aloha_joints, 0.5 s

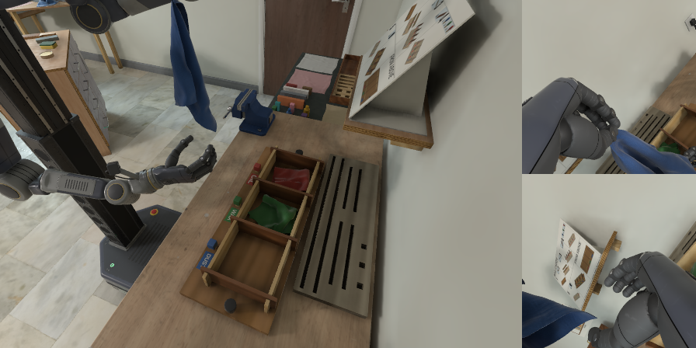R joints 52 4 -64 85 131 -32 -21, 524 -10 269, 21 91 34, 97 -22 0, 56, tips 15 11 124, 21 83 125, 4 83 125, -12 83 122, -28 84 109. L joints 28 107 -43 94 72 -94 40, 489 42 597, 31 -14 -94, -85 40 -34, 0, tips 16 -49 121, 22 -56 125, 4 -55 124, -12 -52 122, -28 -54 109. Torso joints 741. Base. Camera 854 -438 720, -23 64 -74, 94 35 1
[0.486, 1.875, -0.744, 1.647, 1.248, -1.635, 0.695, 0.00, 0.016, -0.049, 0.121, 0.022, -0.056, 0.125, 0.004, -0.055, 0.124, -0.012, -0.052, 0.122, -0.028, -0.054, 0.109, 0.906, 0.077, -1.119, 1.485, 2.281, -0.561, -0.368, 0.59, 0.015, 0.011, 0.124, 0.021, 0.083, 0.125, 0.004, 0.083, 0.125, -0.012, 0.083, 0.122, -0.028, 0.084, 0.109, 0.741, 0.000, 0.000, 0.000]

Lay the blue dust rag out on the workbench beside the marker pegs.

[0.487, 1.875, -0.743, 1.647, 1.248, -1.636, 0.695, 0.00, 0.017, -0.056, 0.117, 0.020, -0.048, 0.122, 0.005, -0.052, 0.123, -0.012, -0.053, 0.122, -0.028, -0.054, 0.109, 0.722, 0.209, -1.088, 1.416, 2.465, -0.542, -0.431, 0.54, 0.015, 0.013, 0.124, 0.021, 0.080, 0.125, 0.004, 0.080, 0.125, -0.012, 0.081, 0.122, -0.028, 0.083, 0.109, 0.741, 0.000, 0.000, 0.000]
